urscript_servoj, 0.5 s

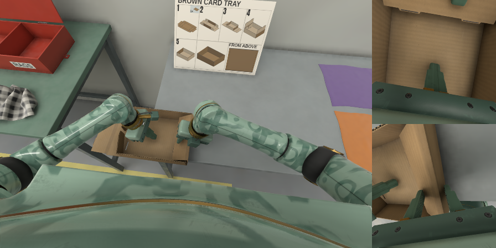R joints 40 17 -73 102 73 -95 103, 326 34 830, -1 31 -95, -1 -95 -31, 43. L joints 16 39 -40 108 79 -91 -29, 346 171 797, 0 -35 -94, -100 9 -3, 0. Torso joints 384. Base. Head 7 63. Camera 112 8 1400, 45 5 -89, 12 -99 0
servoj([0.6987, 0.2901, -1.2769, 1.7887, 1.2682, -1.6569, 1.8035]) # right
rq_move(155) # right
servoj([0.2770, 0.6762, -0.6968, 1.8776, 1.3813, -1.5922, -0.5002]) # left
rq_move(255) # left
set_torso([0.384])
set_base([0.000, 0.000, 0.0000])
set_head([0.1200, 1.0994])

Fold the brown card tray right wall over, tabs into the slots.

servoj([0.7687, 0.1861, -1.3623, 1.6816, 1.3429, -1.8812, 1.9685]) # right
rq_move(184) # right
servoj([0.2734, 0.6671, -0.7000, 1.8578, 1.3683, -1.5830, -0.5134]) # left
set_base([0.000, 0.000, 0.0001])
